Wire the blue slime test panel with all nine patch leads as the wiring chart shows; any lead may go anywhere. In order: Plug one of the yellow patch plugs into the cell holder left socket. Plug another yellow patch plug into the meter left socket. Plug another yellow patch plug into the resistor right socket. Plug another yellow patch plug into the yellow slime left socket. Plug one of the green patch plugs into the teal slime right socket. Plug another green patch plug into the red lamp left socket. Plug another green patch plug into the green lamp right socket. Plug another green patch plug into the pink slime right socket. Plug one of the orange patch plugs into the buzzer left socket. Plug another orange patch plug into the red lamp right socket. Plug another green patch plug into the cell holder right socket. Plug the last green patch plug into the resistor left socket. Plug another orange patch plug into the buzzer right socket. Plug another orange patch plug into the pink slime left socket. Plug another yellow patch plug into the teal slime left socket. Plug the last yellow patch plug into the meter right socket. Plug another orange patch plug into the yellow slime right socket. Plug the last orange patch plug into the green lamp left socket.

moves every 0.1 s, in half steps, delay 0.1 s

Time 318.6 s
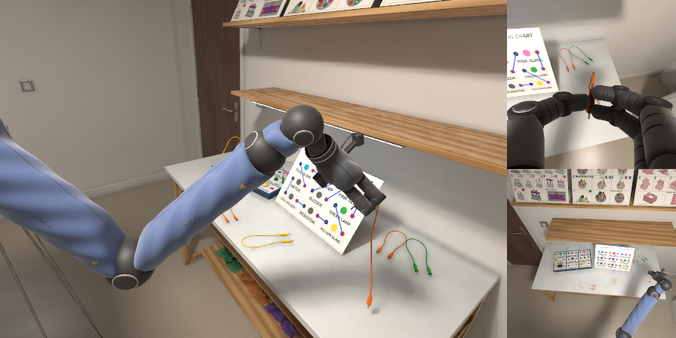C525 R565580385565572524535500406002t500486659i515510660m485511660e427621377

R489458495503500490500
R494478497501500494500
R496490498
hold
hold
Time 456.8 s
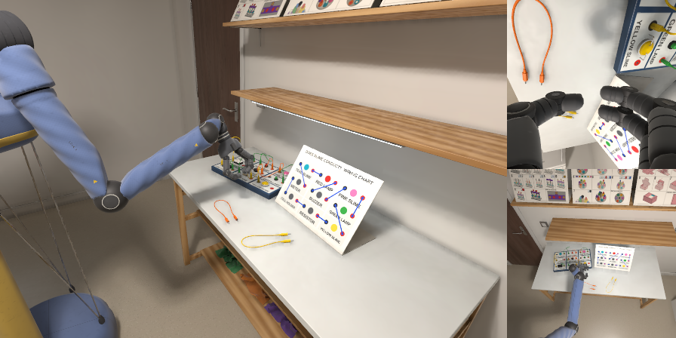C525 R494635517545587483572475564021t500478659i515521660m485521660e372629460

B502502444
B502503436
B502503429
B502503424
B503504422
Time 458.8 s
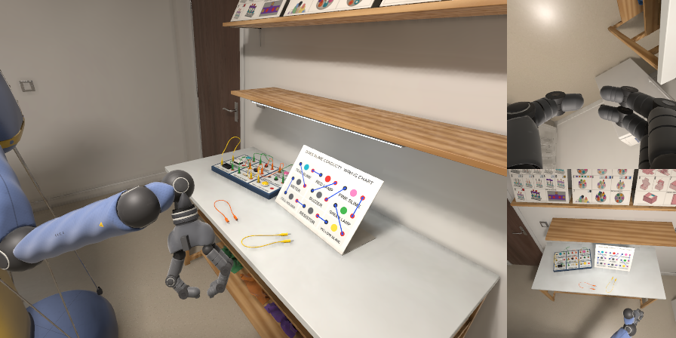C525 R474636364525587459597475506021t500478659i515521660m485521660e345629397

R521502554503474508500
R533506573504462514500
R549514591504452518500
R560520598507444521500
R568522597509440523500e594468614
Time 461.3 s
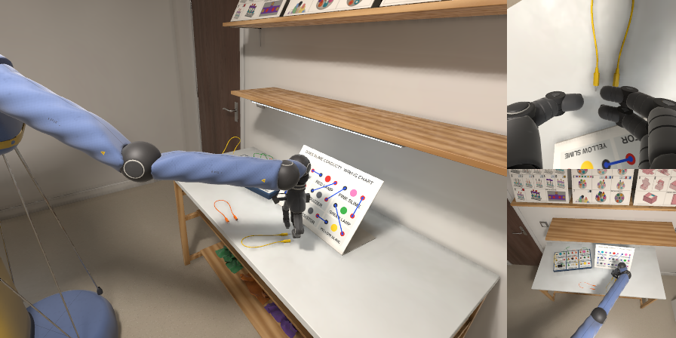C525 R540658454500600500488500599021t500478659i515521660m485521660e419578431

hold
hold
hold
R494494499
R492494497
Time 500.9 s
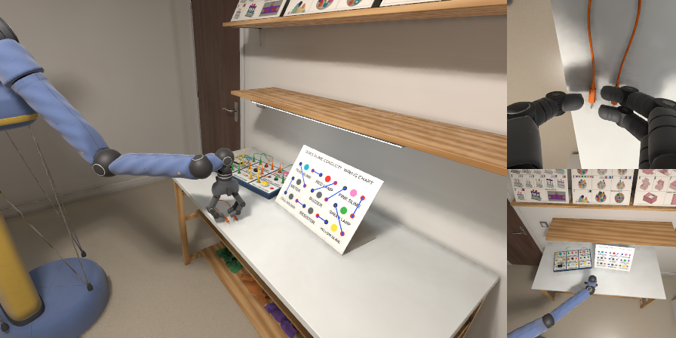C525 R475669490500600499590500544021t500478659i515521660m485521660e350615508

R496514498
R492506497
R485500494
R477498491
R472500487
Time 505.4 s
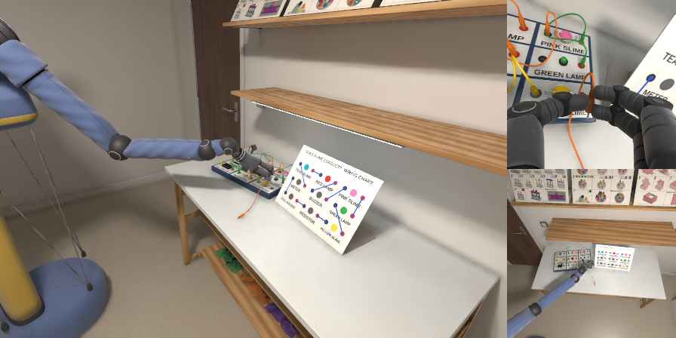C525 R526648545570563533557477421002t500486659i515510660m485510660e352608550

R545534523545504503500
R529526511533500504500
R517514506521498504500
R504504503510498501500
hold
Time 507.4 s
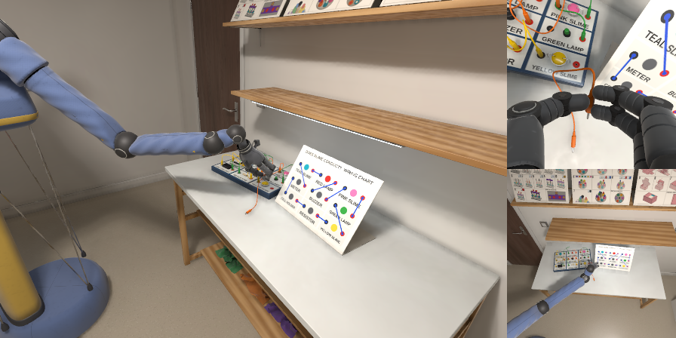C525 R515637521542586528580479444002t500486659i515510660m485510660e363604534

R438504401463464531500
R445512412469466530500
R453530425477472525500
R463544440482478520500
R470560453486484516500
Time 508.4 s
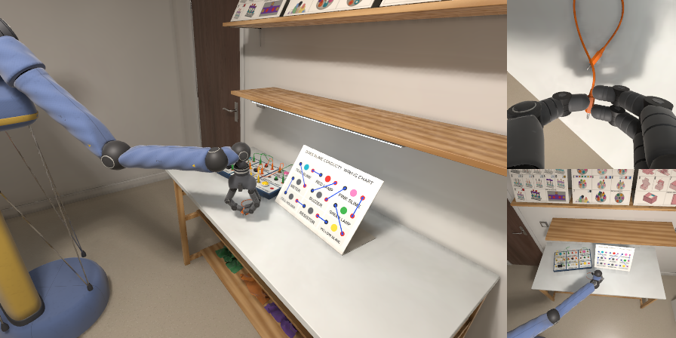C525 R493661487503600503599497487002t500486659i515510660m485510660e364604504

R486536482497494504500
R491520489496496502500
R493506495
hold
hold
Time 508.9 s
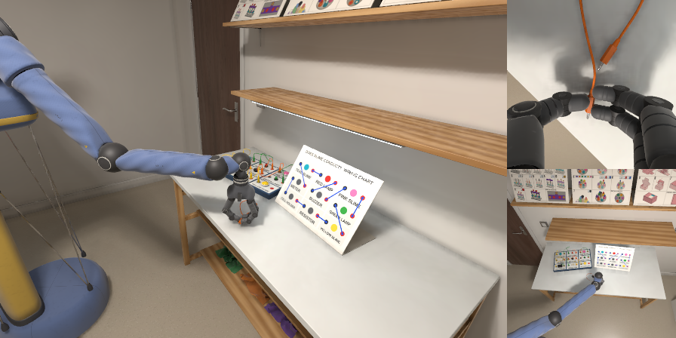C525 R491669483500600499600500491002t500486659i515510660m485510660e364604498

hold
hold
hold
R498498500i500496498
R498502502502500500500
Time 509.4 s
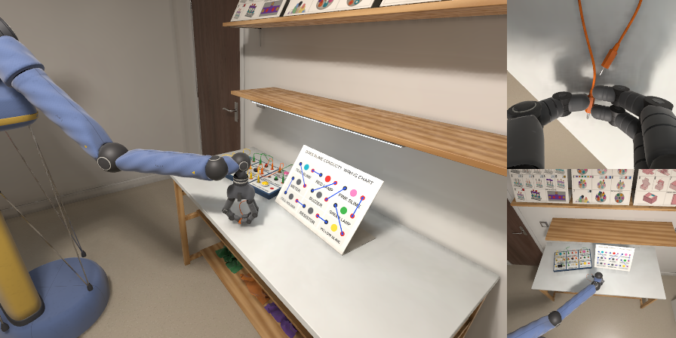C525 R491669483500600499600500491002t500486659i515510660m485510660e364604498

R498504504
R497504504
R496504500500500498500
R496506500
R498506500
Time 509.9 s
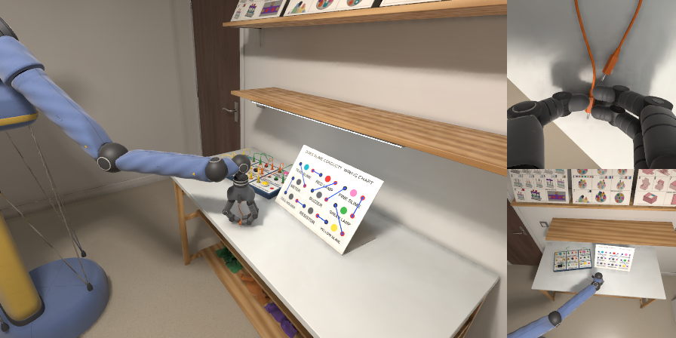C525 R491671484500600500600500491002t500486659i515510660m485510660e363604498

R498504500
R498504500e514484486
R496504500
R496494500e508494497
R496494500
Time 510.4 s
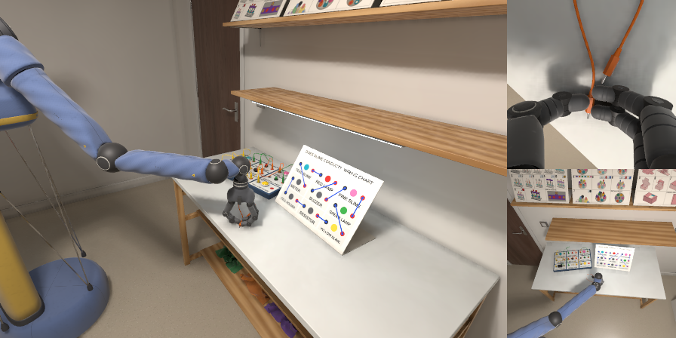C525 R491673484500600500600500491002t500486659i515510660m485510660e364604497

hold
hold
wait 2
Rt500503499i500498499m500498499
R498494500t500501500i500499500m500499500
Rt500499500i500501500m500501500
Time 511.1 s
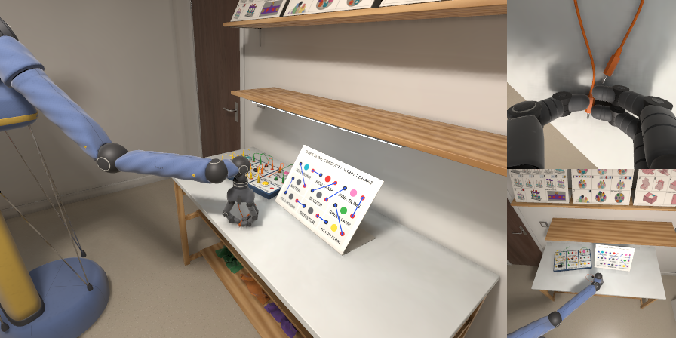C525 R491673484500600500600500491002t500486659i515510660m485510660e363604498

Rt500497500i500503500m500503500
Rt500496500i500505500m500504500
Rt500492500i500509500m500509500
Rt500494500i500508500m500508500
Ri500506500
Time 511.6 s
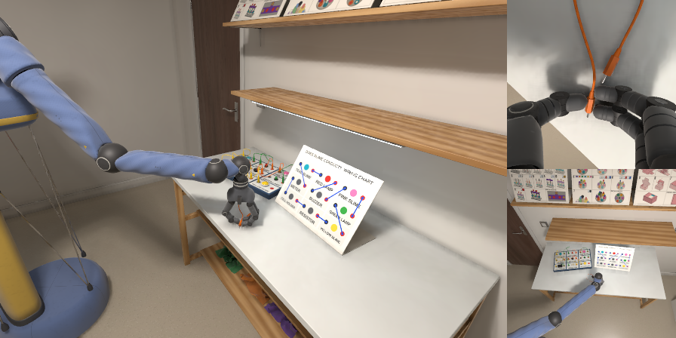C525 R491673484500600500600500491014t500480659i515516660m485516660e363604498

Rm500503500
hold
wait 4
R496494500
R496490500
R498482496
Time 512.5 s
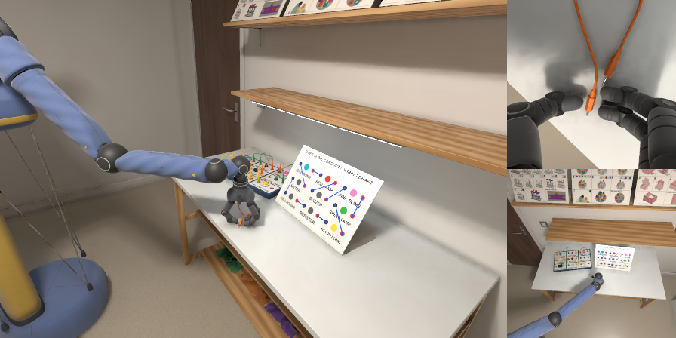C525 R491672484500600500600500491021t500477659i515521660m485521660e363604498

R497472490
R506460481
R527450473
R541450471
R534462480
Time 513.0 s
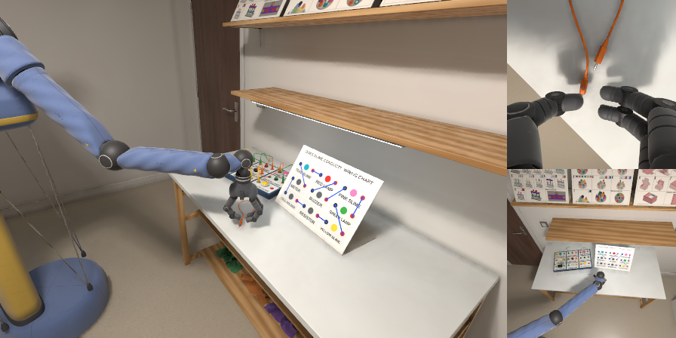C525 R495663479500600500600500491021t500477659i515521660m485521660e366601497

R519474490
R505484495
R498492500500500500500
hold
hold
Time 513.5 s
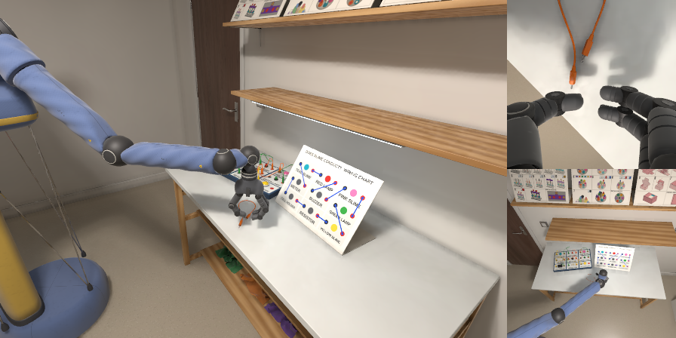C525 R499660477500600500600500491021t500477659i515521660m485521660e372595495

hold
R487506508500504500500
R476516517500508500500
R463528529500512500500
R459532531500514498500
R467538526500512500500
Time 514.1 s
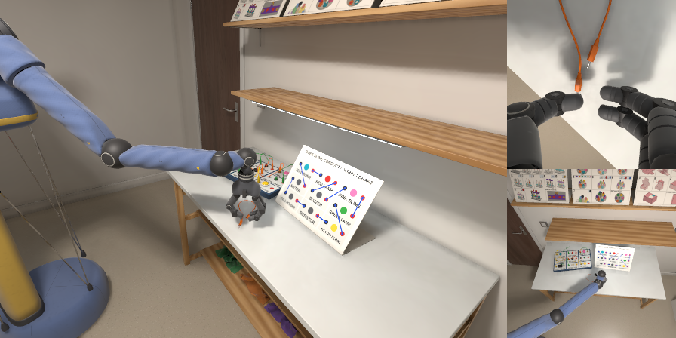C525 R494665481500600500599500484021t500477659i515521660m485521660e365603499

R480534515500506500500
R491526505
R494520503
R498510500
R498506500
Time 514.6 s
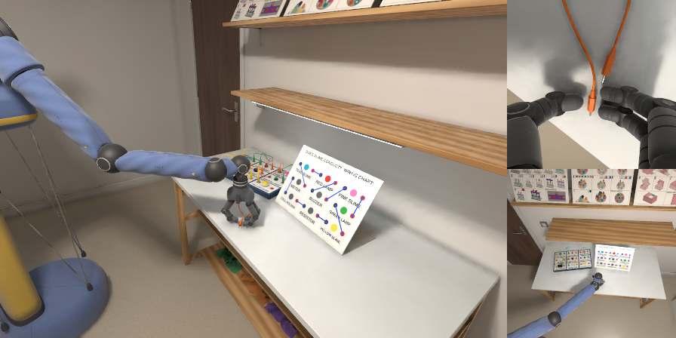C525 R491672484500600500598500480021t500477659i515521660m485521660e362605499

hold
hold
R498494498514500496500
R496490498530500494500i500501500m500501500
R496490498535500492500
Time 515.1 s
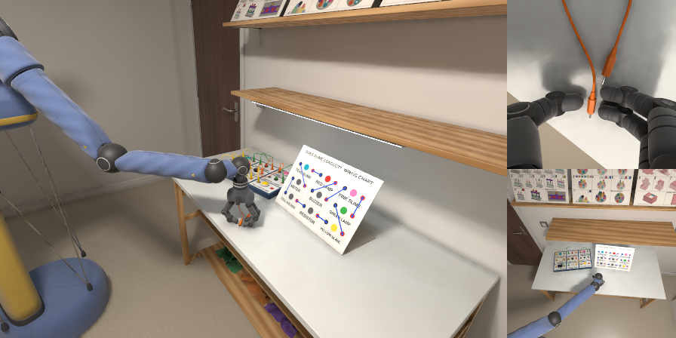C525 R491673484501600507598500480021t500477659i515520660m485520660e363605502

R496492500533500492500
R496496500520500496500
hold
R498500500m500501501
Rm500501502
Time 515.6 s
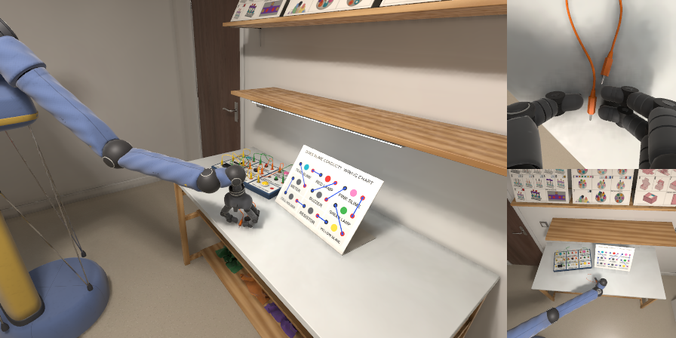C525 R491672485506596526598499480022t500477659i515521660m485521659e365604507

hold
hold
Rt500505500i500495500m500497502
R496498498
Rt500505500i500495500m500496501
Rt500504500i500495500m500496501
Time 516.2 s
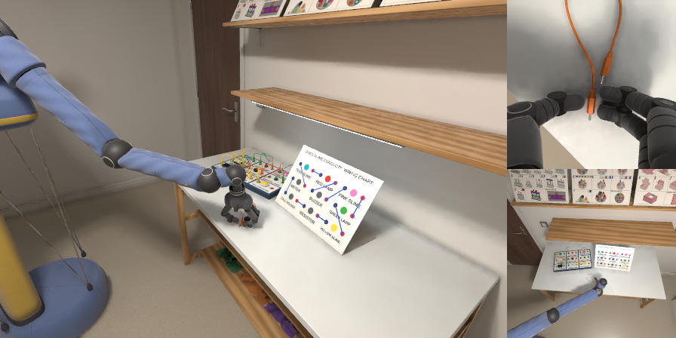C525 R491672485506597525598499480015t500480659i515518660m485518659e365604506

R496498500t500503500i500495500m500496501
Rt500503500i500495500m500496501
Rt500504500i500495500m500496501
Rt500504500i500495500m500496501
Rt500500499i500500499m500501501
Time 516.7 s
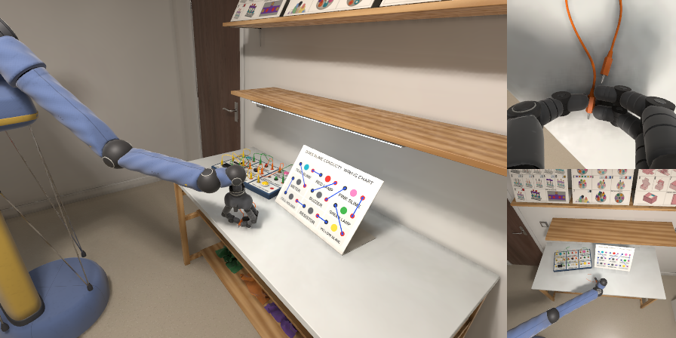C525 R491672485506597526598499480004t500485660i515511660m485512659e365604506

Rt500501498i500499499m500500499
Rt500502497i500499498
Rt500503498i500497499m500498500
hold
hold
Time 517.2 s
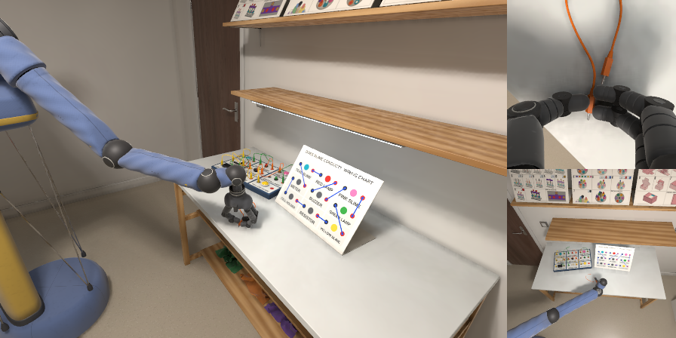C525 R491672485506597525598500480003t500486658i515511660m485512659e365604506

R496490500m500498500
R498482500t500503499i500497498
R501466506502502498500t500504499m500497499
R505450511502506498500t500503499
R515434526502510496500
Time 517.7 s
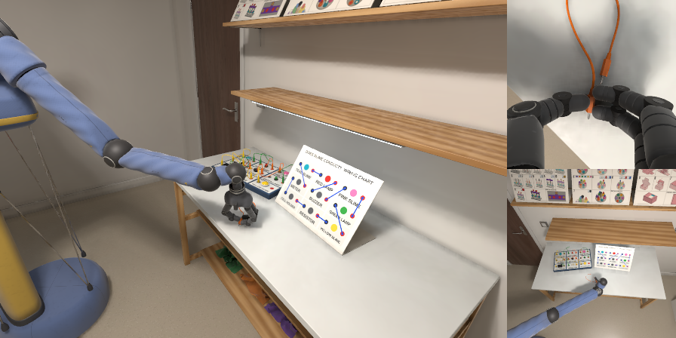C525 R491669485506596526598499479003t500486658i515511660m485512660e365604508

R527422539503516492500
R539410554507522487500
R546406565508526485500i500496498m500497498
R549412575510528485500
R550424579514530482500
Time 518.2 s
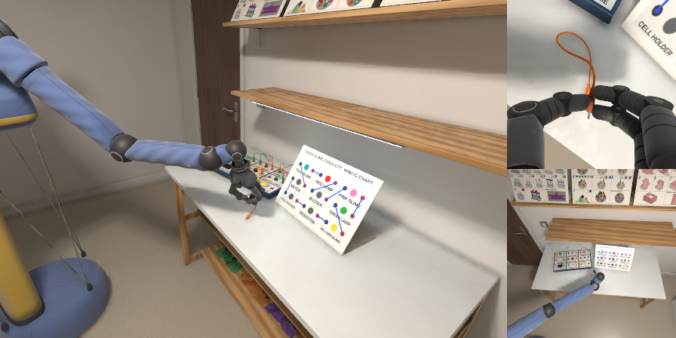C525 R502646499521594528592491461002t500486658i515511660m485511660e367601524

R549446587519534478500t500504498
R548466597525536473500m500496498
R547490607533538470500i500495497
R548504613539538469500e467504591
R545518609539532471500
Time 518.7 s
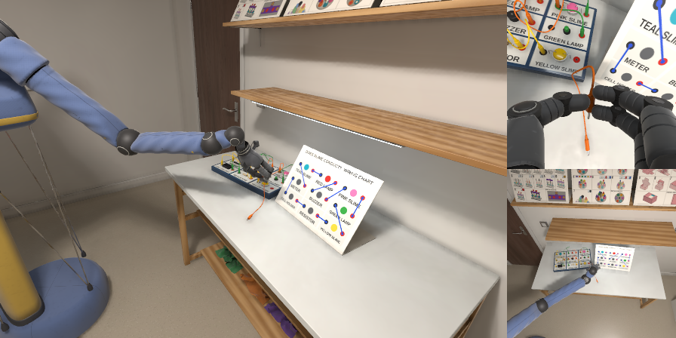C525 R517636525550579536571487431002t500486658i515511660m485511659e361602546

R542528596535526474500
R540540578530518480500
R538548562525512487500
R531550541517506492500
R523548525511500495500
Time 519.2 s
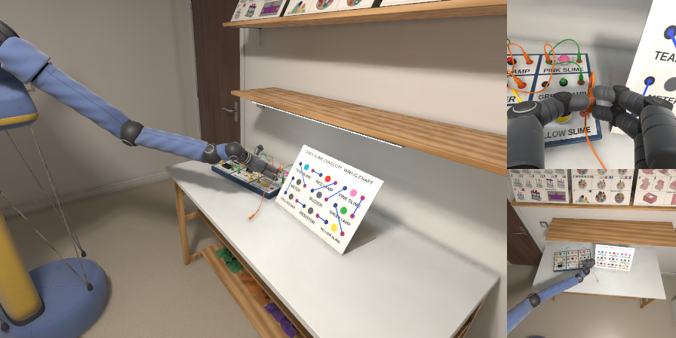C525 R530646547568557545556498417002t500486658i515511660m485511659e362597557

R514536514
R507522509504498498500
R500508504
R498500500t500502500i500497498m500497499
hold
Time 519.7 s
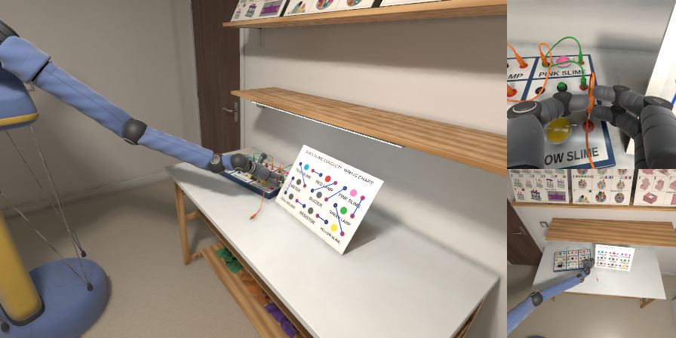C525 R534653550569554548557500418002t500486658i515511660m485511659e365596554

hold
Rm500497498
hold
hold
R498494498
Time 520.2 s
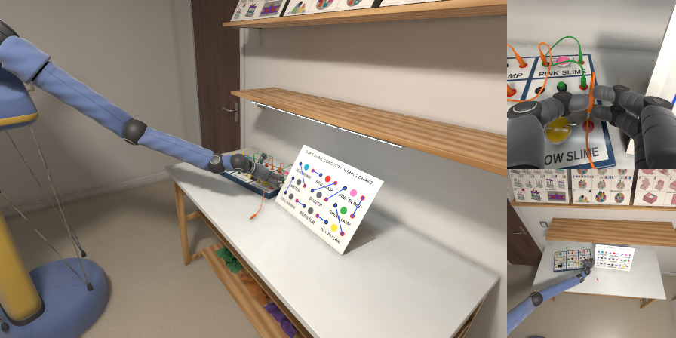C525 R534653550569554548557500418002t500486659i515511660m485511660e365596554

hold
hold
R496496498
hold
R496502500
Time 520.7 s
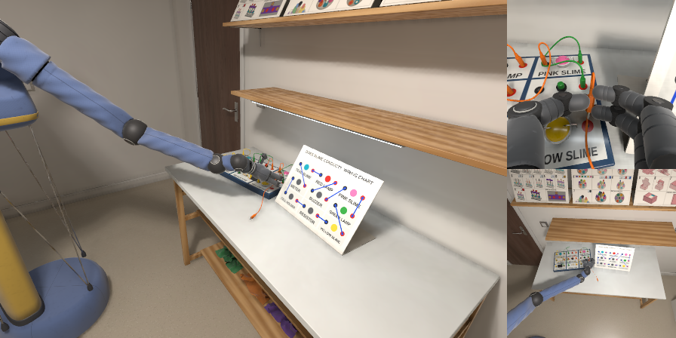C525 R534653550569554548557500418002t500486659i515511660m485511659e365596554

R498514500
R496520498
R496516497
R492510499
R492504497
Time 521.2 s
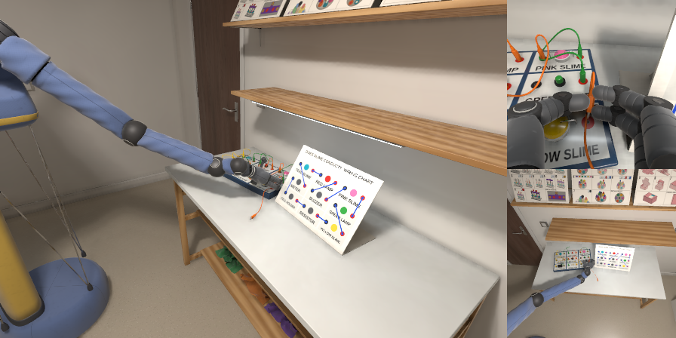C525 R533658550569554548557500418002t500486659i515511660m485511659e365597552

R489504495
R489504495
R490502497
R492500497
R490500497
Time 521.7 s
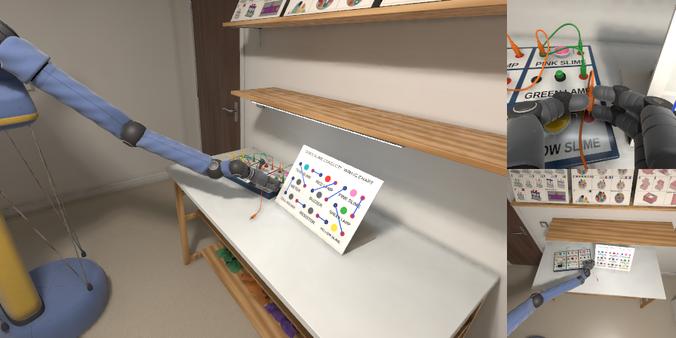C525 R532659549569554548557500418003t500486660i515510660m485511660e364598552

R489498495498500500500t500505497m500497499
R487498495496500498500t500505496i500496498m500497498
R485498494496500497500
R483496492494500499500
R481496492488500503500
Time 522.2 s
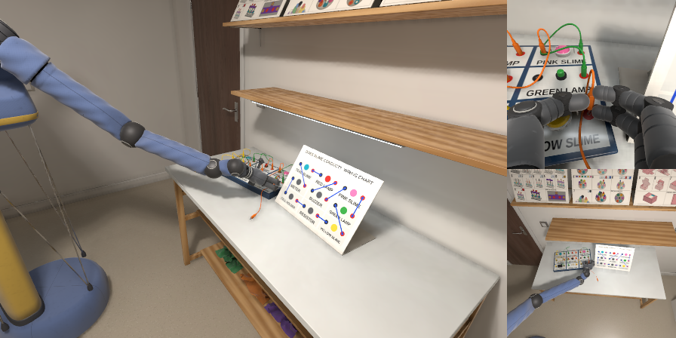C525 R530658548570554546557496418003t500485660i515510659m485511659e361599554

R481496492485502510500t500506496m500497499
R483496492482502516500
R487494493479502525500
R494492497476502535500
R498492500475504543500
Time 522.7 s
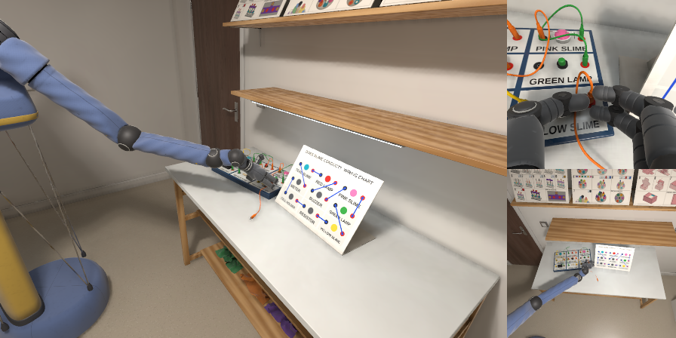C525 R527658546558573534557493418001t500486659i515510659m485508658e360603549

R500490502476504549500
R498492502476502549500
R498494500476500549500
R498500496480500539500
R495506495
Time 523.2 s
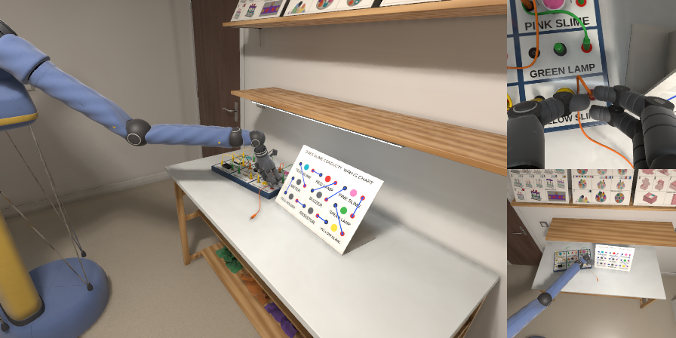C525 R527658546523596515557499418001t500486659i515511658m485508658e380586534

R494512497
R494512499
R496512498
R500514500
R502514504500500502500
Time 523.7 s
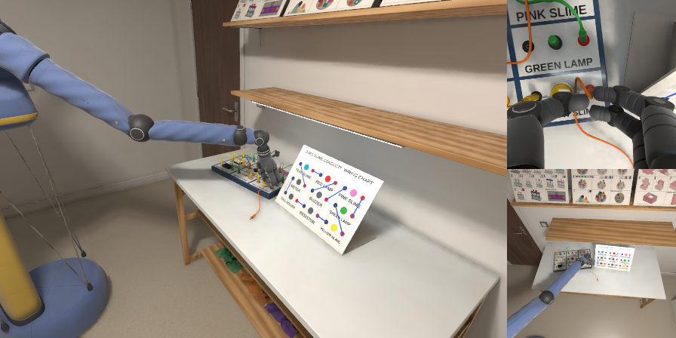C525 R526659545521597514557500418002t500485659i515510657m485508658e382584533

R501514506
R499512508
R497506506
R495506505
R494506503
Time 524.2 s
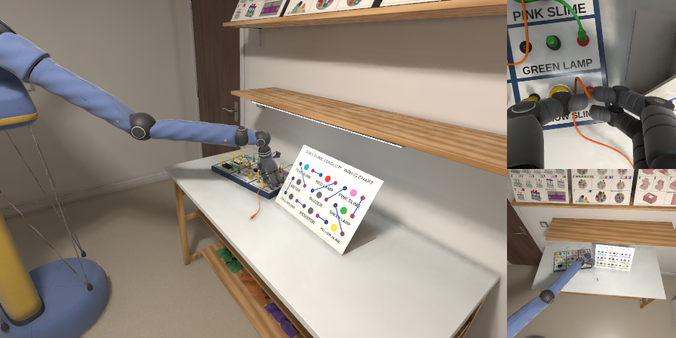C525 R527660545521597514556500417002t500485659i515510656m485508658e383583533

hold
R494506503
hold
hold
R494504503t500504498i500498501
R494500503t500500499i500499500
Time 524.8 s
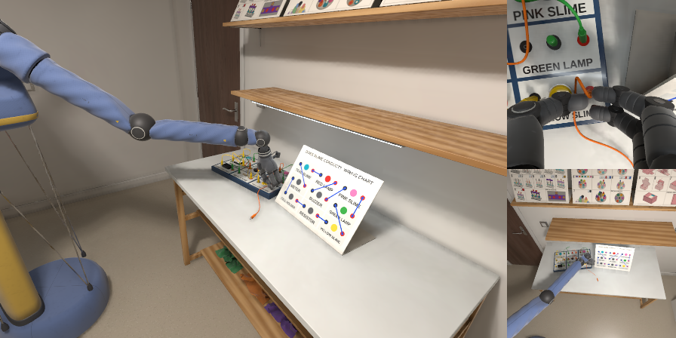C525 R527660545521597514556500417002t500485660i515510656m485508658e382583533

R496498502t500498500i500501500m500502500
R496496502t500497500i500503500m500503500
R495492505t500496500i500505501m500505500
R494490503t500493500i500510503m500510501
R494486499t500495499i500513504m500510501
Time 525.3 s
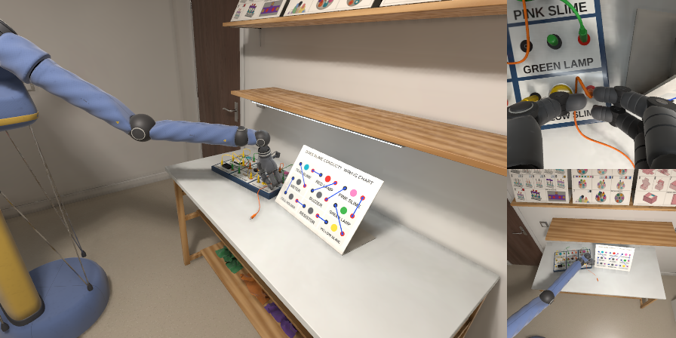C525 R526660545520597514557500418011t500480659i515514656m485513658e382584533

R489480495i500508503m500508501
R483470490i500503502m500504501
R474458485
R470440471498498500500i500499501
R469428457496494502500t500501500
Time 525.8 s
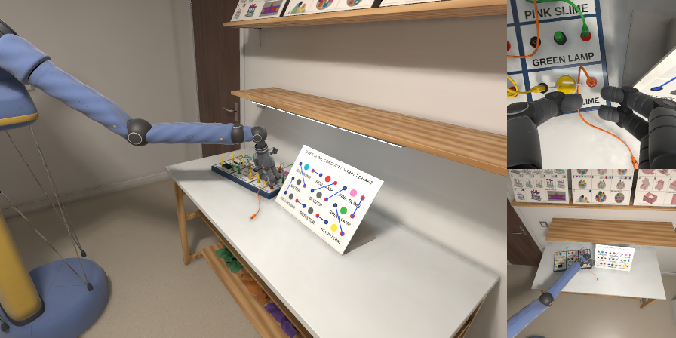C525 R521651541521597514557500418022t500477658i515521660m485520660e376591532

R470428437495488505500
R472436419493484507500
R476452400489480509500
R479470388488476514500
R482490385488474514500
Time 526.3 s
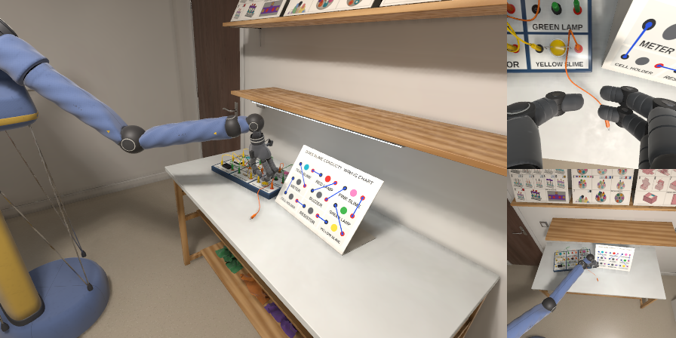C525 R514638519513599508569497428020t500478658i515521660m485520660e376593519

R483504389490474513500
R483520405491478511500
R485532421493484509500
R487550441495488507500
R490556453495492505500
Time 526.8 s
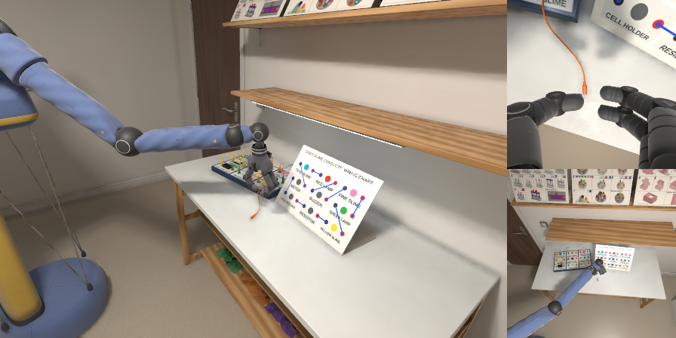C525 R511646495503600503581500442020t500478658i515521660m485520660e378590506

R492556463496494502500
R492548469496494500500
R495532478498496500500
R494518487498498500500
R495504493
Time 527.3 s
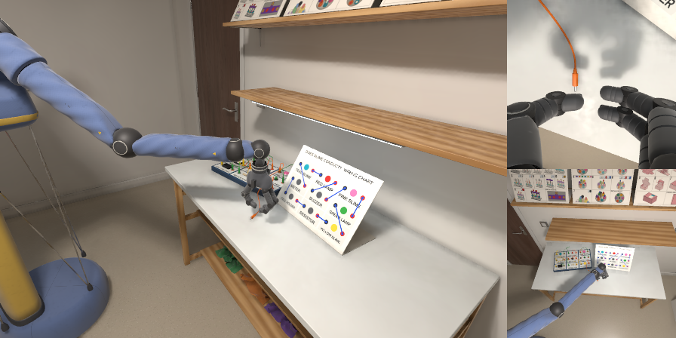C525 R510658488500600501584500446020t500478658i515521660m485520660e378589502

R496500498
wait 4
R496494500
hold
hold
hold
R491504511
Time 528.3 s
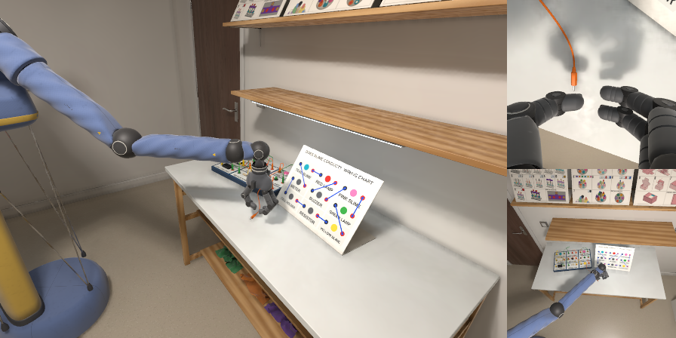C525 R509659488500600500584500446020t500478658i515521660m485520660e378590502

R486516522500498500500
R478530537
R477538541
R480542535
R488534520500500500500
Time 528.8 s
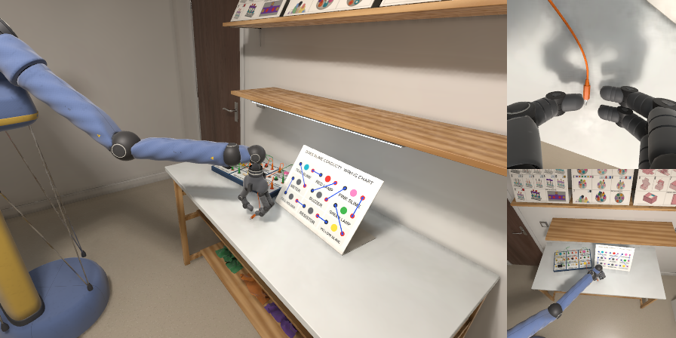C525 R505668496500600500584500446020t500478658i515521660m485520660e374595506

R493526509
R496518502
R496510498
R496504498
R496500500
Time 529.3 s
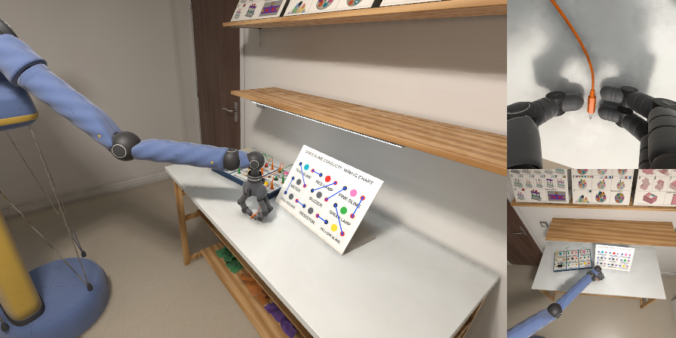C525 R505673497500600500584500446020t500478658i515521660m485520660e374595506

hold
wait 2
Rt500504500i500495500m500495500
hold
Rt500504500
Rt500503500i500495500m500495500
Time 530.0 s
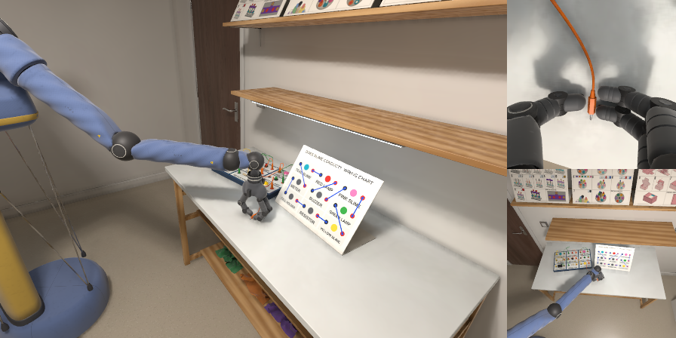C525 R505673497500600500584500446012t500482658i515516660m485516660e374595506

Rt500503501
Ri500496500m500496500
Rt500503500i500496500m500496500
Rt500499500i500496500m500500501
Ri500499500m500501500
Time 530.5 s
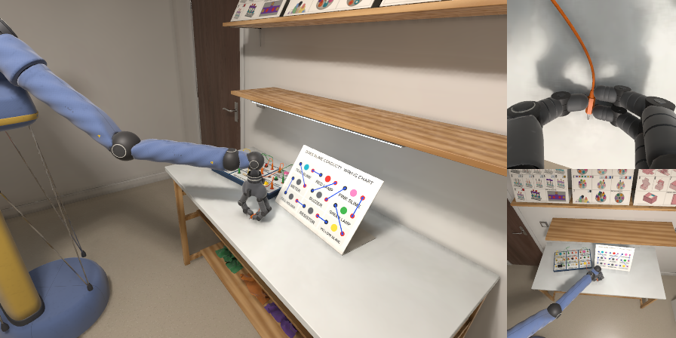C525 R505673497500600500584500446005t500484659i515511660m485512660e374595506

Rt500501499m500499499
Rt500503499i500500499m500498499
hold
Rt500503499i500499499
hold
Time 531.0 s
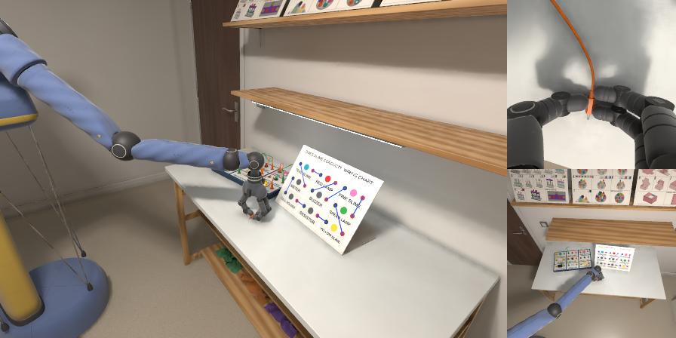C525 R505673497500600500584500446005t500485658i515511659m485512660e374595506

hold
R496490498
R498482500
R498466502500502498500
R499446506500504496500t500502499i500498499m500498499
R500424514501512490500m500497499
